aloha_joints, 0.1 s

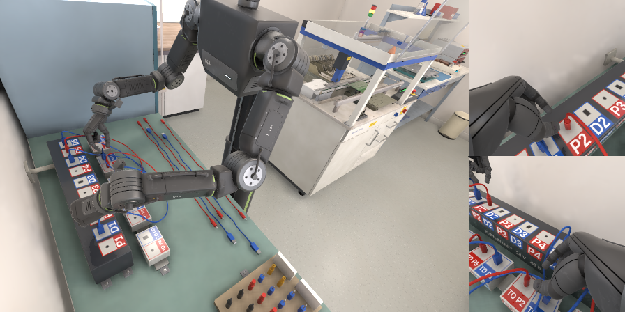R joints 4 26 -13 99 49 -58 9, 474 -160 117, -13 46 -88, 98 20 -3, 10, tips 12 23 104, 12 55 105, 6 36 62, -9 34 55, -18 33 50. L joints 27 20 -21 79 48 -62 9, 582 130 154, -14 -43 -89, -98 21 5, 6, tips 12 -26 104, 13 -53 105, 6 -36 62, -8 -34 55, -18 -33 50. Torso joints 933. Base. Camera 611 612 743, -56 -53 -64, -77 61 18
[0.465, 0.341, -0.362, 1.377, 0.846, -1.075, 0.150, 0.08, 0.012, -0.026, 0.104, 0.013, -0.053, 0.105, 0.006, -0.036, 0.062, -0.008, -0.034, 0.055, -0.018, -0.033, 0.050, 0.063, 0.453, -0.232, 1.730, 0.862, -1.015, 0.153, 0.12, 0.012, 0.023, 0.104, 0.012, 0.055, 0.105, 0.006, 0.036, 0.062, -0.009, 0.034, 0.055, -0.018, 0.033, 0.050, 0.933, 0.000, 0.000, 0.000]

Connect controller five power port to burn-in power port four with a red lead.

[0.372, 0.431, -0.362, 1.630, 0.684, -1.063, 0.225, 0.08, 0.012, -0.026, 0.104, 0.013, -0.053, 0.105, 0.006, -0.036, 0.062, -0.008, -0.033, 0.055, -0.017, -0.033, 0.049, -0.035, 0.528, -0.177, 1.987, 0.692, -1.084, 0.258, 0.12, 0.012, 0.023, 0.104, 0.012, 0.056, 0.105, 0.006, 0.036, 0.062, -0.009, 0.034, 0.055, -0.017, 0.033, 0.049, 0.933, 0.000, 0.000, 0.000]
